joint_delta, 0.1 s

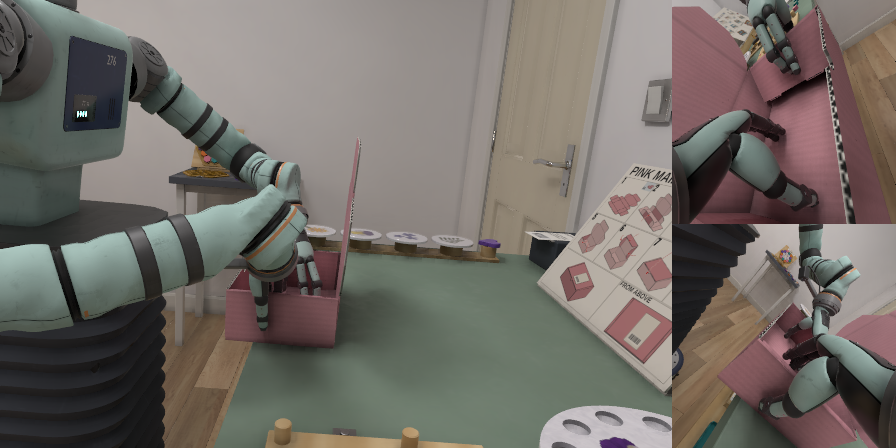R joints 22 42 -20 107 112 -88 -31, 397 -152 842, 1 22 -98, 2 98 22, 52, tips 13 12 105, 17 85 106, 4 68 105. L joints 49 34 -61 107 58 -67 39, 426 -5 814, 2 -1 -100, -56 83 -2, 77, tips 13 4 103, 18 -85 105, 4 -86 106. Torso joints 251. Base. Camera 480 -812 1117, 1 98 -21, 100 1 8

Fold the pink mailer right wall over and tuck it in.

R523513469513461487548497t500503500i500502500m500499500 L501495494486507501493497t499498500i500499500m500502501 B500500500
